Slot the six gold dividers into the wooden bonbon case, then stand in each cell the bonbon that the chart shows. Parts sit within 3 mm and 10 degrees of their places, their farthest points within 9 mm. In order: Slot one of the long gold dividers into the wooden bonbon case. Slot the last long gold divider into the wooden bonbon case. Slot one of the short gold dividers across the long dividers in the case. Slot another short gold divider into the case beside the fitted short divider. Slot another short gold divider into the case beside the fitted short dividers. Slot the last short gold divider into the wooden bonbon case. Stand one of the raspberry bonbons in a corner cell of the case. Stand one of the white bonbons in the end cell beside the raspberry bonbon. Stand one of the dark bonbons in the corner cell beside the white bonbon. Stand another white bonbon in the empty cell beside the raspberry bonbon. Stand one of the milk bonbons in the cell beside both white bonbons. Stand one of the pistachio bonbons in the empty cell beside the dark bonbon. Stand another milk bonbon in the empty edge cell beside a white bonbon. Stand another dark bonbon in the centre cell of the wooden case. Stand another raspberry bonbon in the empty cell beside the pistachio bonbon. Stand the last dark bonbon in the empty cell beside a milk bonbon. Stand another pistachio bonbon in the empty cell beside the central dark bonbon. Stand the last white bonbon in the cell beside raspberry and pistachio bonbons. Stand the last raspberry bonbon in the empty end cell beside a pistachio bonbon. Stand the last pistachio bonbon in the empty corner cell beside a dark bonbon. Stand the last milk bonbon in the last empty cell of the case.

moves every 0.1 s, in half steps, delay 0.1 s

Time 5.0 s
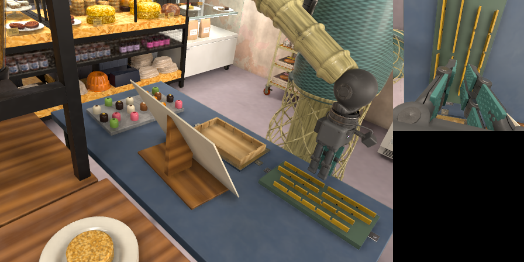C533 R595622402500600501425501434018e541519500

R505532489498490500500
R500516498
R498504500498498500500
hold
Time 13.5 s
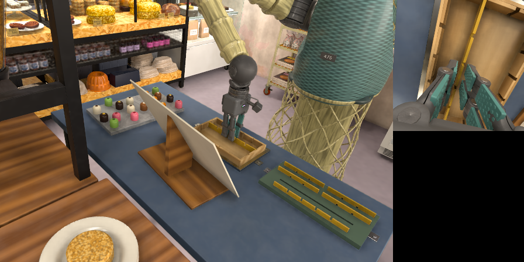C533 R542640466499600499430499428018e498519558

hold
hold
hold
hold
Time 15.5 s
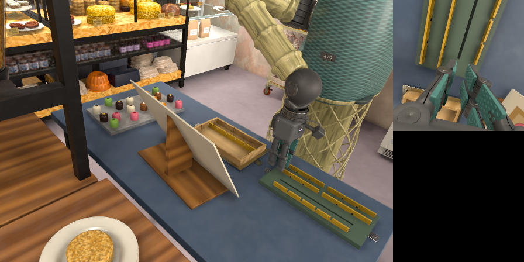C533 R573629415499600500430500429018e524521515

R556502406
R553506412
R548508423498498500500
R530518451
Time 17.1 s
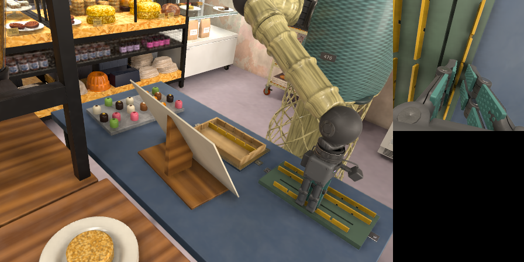C533 R588639391499600500431499428018e544535493

hold
hold
R500500502500500500482
hold
hold
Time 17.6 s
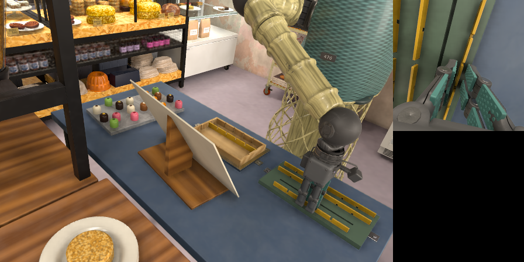C533 R588640391499600500430499428016e545535493

hold
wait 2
R502490500
R502478500
R500464500e497482506
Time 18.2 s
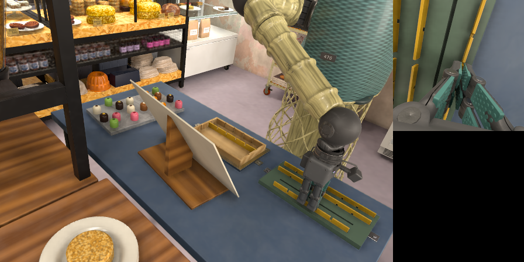C533 R588639391499600500430499428004e544535493

R496456503e491480511
R479454526e470470529
R462460550e452464544
R445476570e438464559
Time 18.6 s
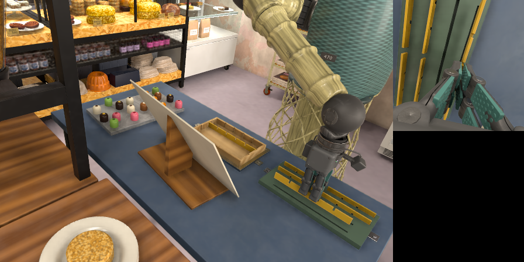C533 R586631393499600500430499428004e542530496

R438490581e433468566
R433500584e433474570
R433500582e437478571
R433500584e439482573
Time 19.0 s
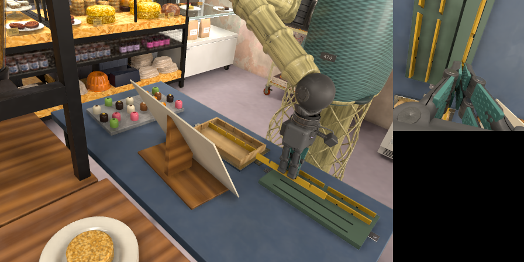C533 R573628409499600499430499428004e528522510

R433498584e440482577
R433500584e444482580
R433500584e446486582
R435498585e450490582
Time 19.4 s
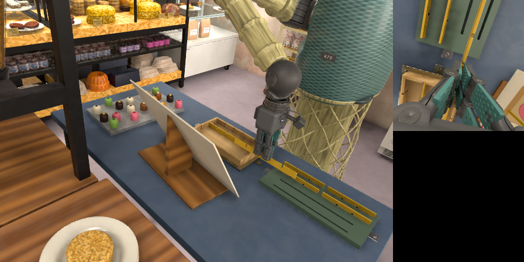C533 R559628428500600499430499428004e515518527

R433500584e454492583
R433500582e457492585
R436500581e459496586
R443512574e465504574
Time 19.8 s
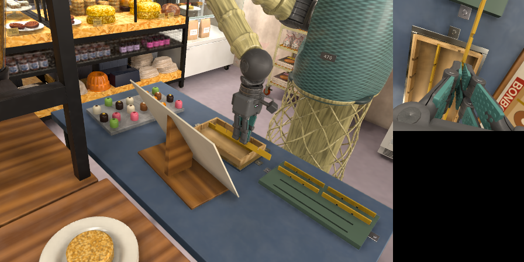C533 R545628446500600499430499428004e504516545

R454520559e475508555
R474526533e484512530
R490524513
R500516502
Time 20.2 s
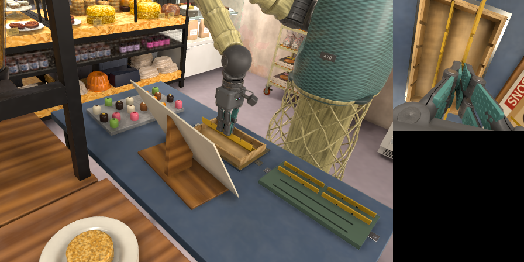C533 R535632459500600499431500428004e498518558

hold
hold
hold
hold
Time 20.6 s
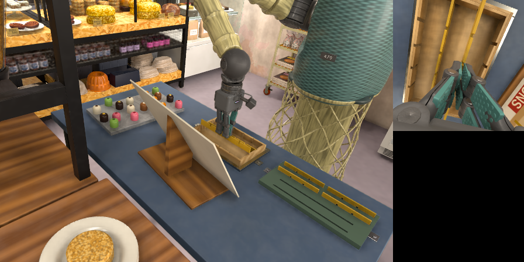C533 R535634459500600500430500428004e498519558

hold
R500502500
R500506500
R500510498
R500510498
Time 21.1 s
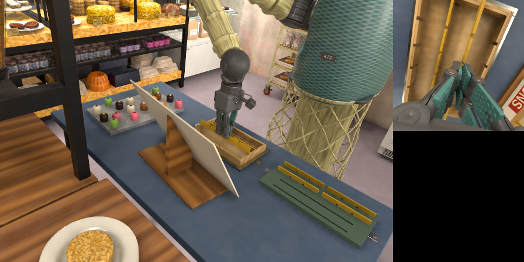C533 R535634459500600500430500428004e498519557

hold
hold
hold
hold
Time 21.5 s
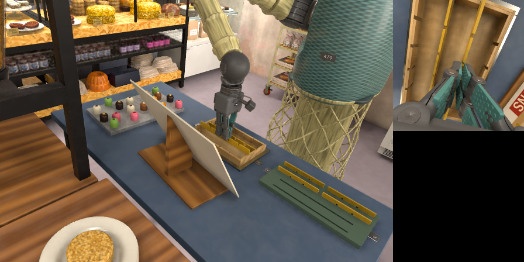C533 R535636459500600500430500428004e498520557

R502506500
R502512500
R500514500
R500514500
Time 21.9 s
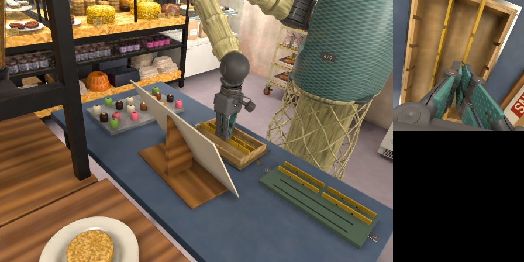C533 R535637459500600500430500428004e498520556

R502514500
R502512500
R500506500
R500502500
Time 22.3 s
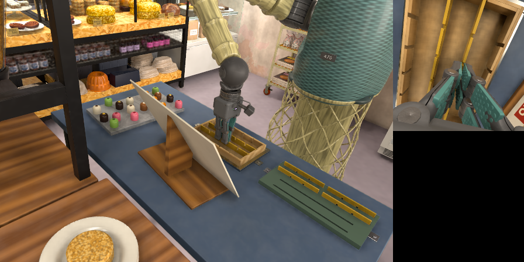C533 R535640459500600500430500428004e498521555

hold
hold
R500500500500500500512
hold
hold
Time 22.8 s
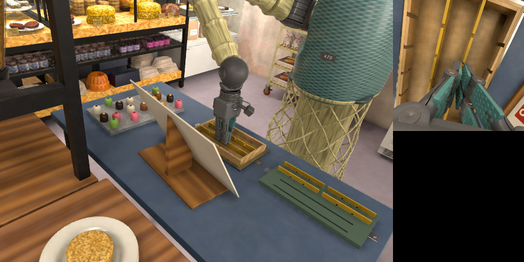C533 R535640459500600500431500428004e498521555

hold
hold
hold
R502484500e499498506
R504468499e501490508
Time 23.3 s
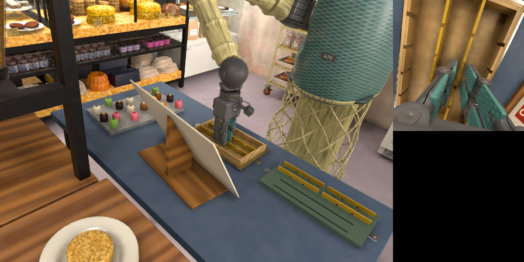C533 R535640459500600500431500428018e498521555

R516450488e508478499
R533444474e516472482
R558462455e528478451
R578486439e538490424
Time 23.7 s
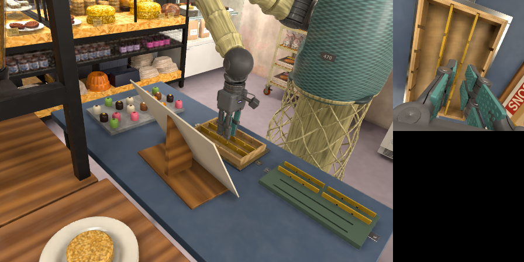C533 R538631456500600500430500428018e500517555

R587500430e543500411
R589500430e547502411
R587500434e549504415
R589500432e552506418
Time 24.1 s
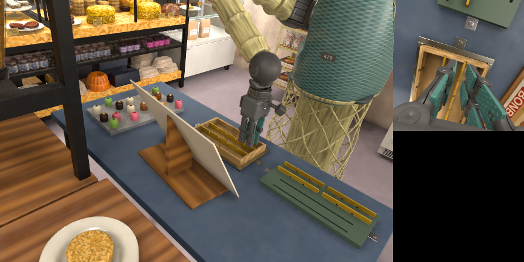C533 R555629442500600500430500428018e509516538

R587500432e554508420
R585502434e556510424
R582504438e555512428
R571510446e550516438
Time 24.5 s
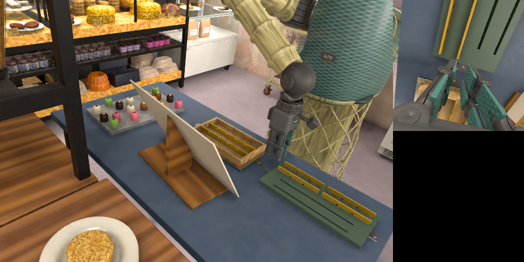C533 R574629428500600500430500428018e520518520

R545518465e533518458
R520524484e515518478
R504516497e503512492
hold
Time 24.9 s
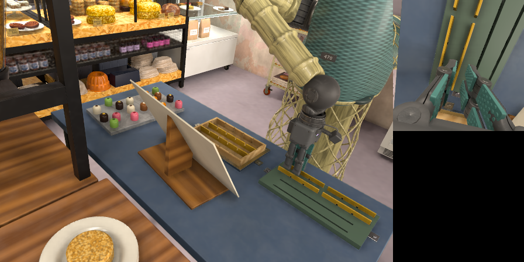C533 R584633419499600500430500428018e528521510

hold
hold
R500508500
R500516500
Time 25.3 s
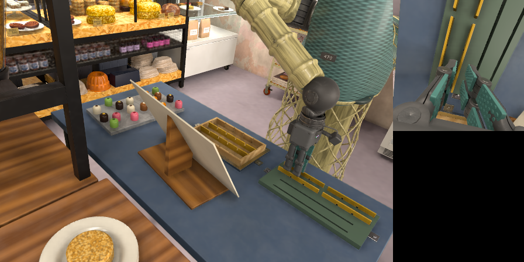C533 R585634419500600500430500428018e528522510

R502522500
R502522502
R500520502
R500514500
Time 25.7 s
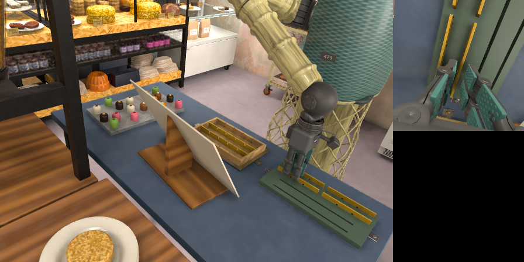C533 R585638419500600500430500428018e529523509

R500508500
hold
hold
hold
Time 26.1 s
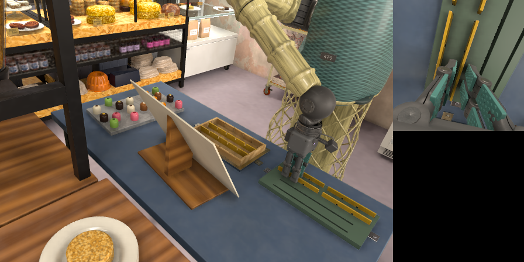C533 R584640419500600500430500428018e529524508

R500500500500500500482
hold
hold
hold
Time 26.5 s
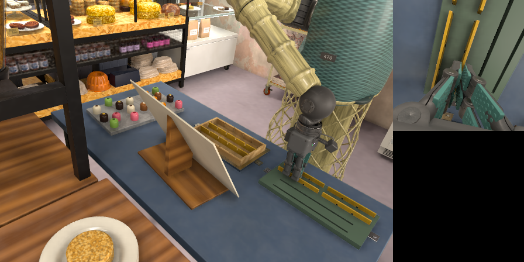C533 R584640419500600500430500428003e529524508

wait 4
R502488500
R502476500e497492506
R500464500500502500500e497484510
R496458503502506500500e496476514
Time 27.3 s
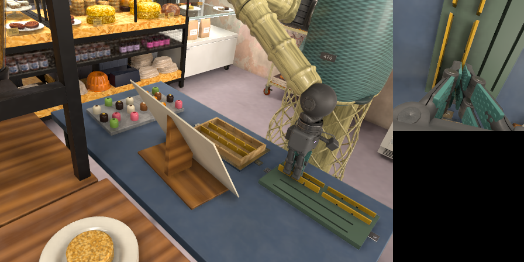C533 R585637419500600499430499428003e528523509

R484456516502516500500e489468525
R472460531500530500500e479464538
R463476542500536500500e475468543
R456492547500538500500e473474543
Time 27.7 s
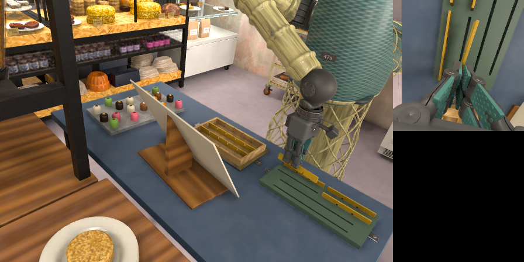C533 R582629423500600500422500437003e526517514

R454502549502538500500e470480545
R454500549502536500500e472480545
R453500551502536500500e474480545
R456498549500538502500e476480545
